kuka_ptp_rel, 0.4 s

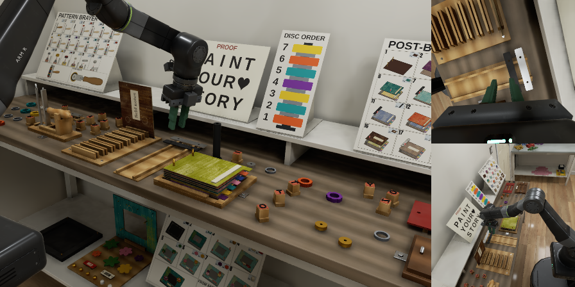R joints 9 51 61 13 69 94, 658 -114 92, 1 22 -98, 95 -31 -5, 26. Torso joints 458. Base. Camera -243 -716 462, 82 43 -37, 47 -88 2

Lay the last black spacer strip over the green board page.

PTP_REL {A1 -4.42, A2 3.92, A3 -1.27, A4 -11.30, A5 -3.92, A6 -2.56}
